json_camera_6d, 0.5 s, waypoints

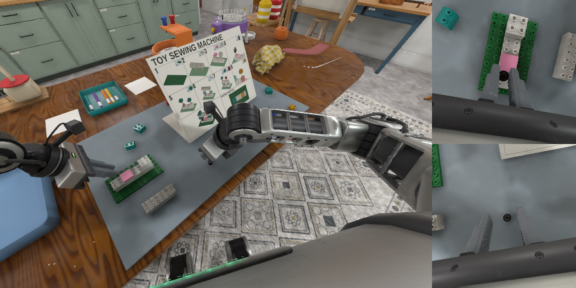R -20 22 492, -34 31 89, 66 -59 46, 38. L -298 76 447, 34 30 89, 68 58 -45, 15. Base. Head -14 52. Camera 484, 0 -62 -79
{"right": {"position": [-0.020, 0.022, 0.492], "rotation": [-0.668, -0.745, -0.001, 0.660, -0.593, 0.461], "gripper": 0.038}, "left": {"position": [-0.298, 0.076, 0.447], "rotation": [0.655, -0.755, 0.010, 0.676, 0.581, -0.453], "gripper": 0.015}, "base": [0.000, 0.000, 0.000], "head": [-0.241, 0.908]}

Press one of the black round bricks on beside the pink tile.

{"right": {"position": [-0.021, 0.022, 0.491], "rotation": [-0.668, -0.745, -0.001, 0.660, -0.593, 0.461], "gripper": 0.038}, "left": {"position": [-0.298, 0.087, 0.459], "rotation": [0.656, -0.755, 0.010, 0.676, 0.581, -0.452], "gripper": 0.000}, "base": [0.000, 0.000, 0.000], "head": [-0.241, 0.908]}
